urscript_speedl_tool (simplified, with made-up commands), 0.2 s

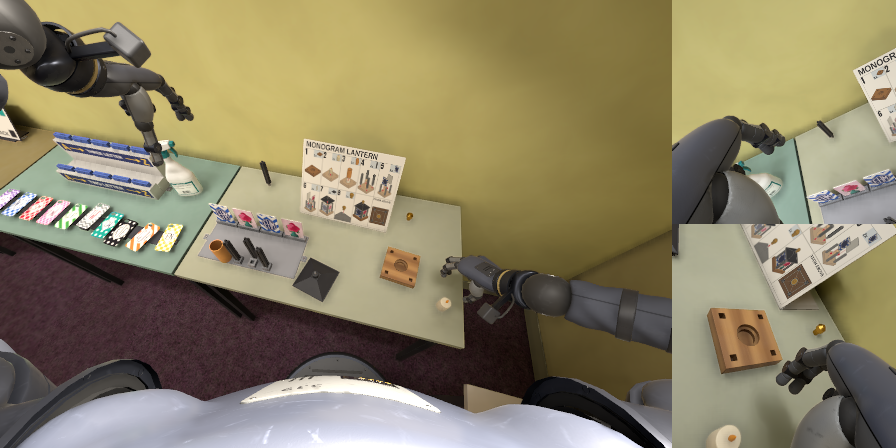R 311 635 229, 0 100 0, -43 0 90, 61, tips 15 9 124, 24 85 126, 6 85 125, -10 40 67, -21 39 60. L -282 279 367, 0 100 0, -4 0 -100, 96, tips 15 12 123, 23 -106 124, 6 -106 125, -10 -41 66, -21 -39 60. Base. Camera 756, 0 84 55, 100 0 0

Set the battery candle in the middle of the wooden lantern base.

right: speedl(in_tool([0.041, -0.067, 0.111, 0.01, 0.01, -0.15]), a=5)
right: rq_move(91)
right: set_thumb([0.000, 0.000, 0.000])
right: set_index([0.000, 0.000, 0.000])
right: set_middle([0.000, 0.000, 0.000])
right: set_ring([0.000, 0.000, 0.000])
right: set_little([0.000, 0.000, 0.000])
left: speedl(in_tool([0.000, 0.000, 0.000, 0.00, 0.00, 0.00]), a=5)
left: rq_move(0)
left: set_thumb([0.000, 0.000, 0.000])
left: set_index([0.000, 0.000, 0.000])
left: set_middle([0.000, 0.000, 0.000])
left: set_ring([0.000, 0.000, 0.000])
left: set_little([0.000, 0.000, 0.000])
set_base([0.000, 0.000, 0.00])
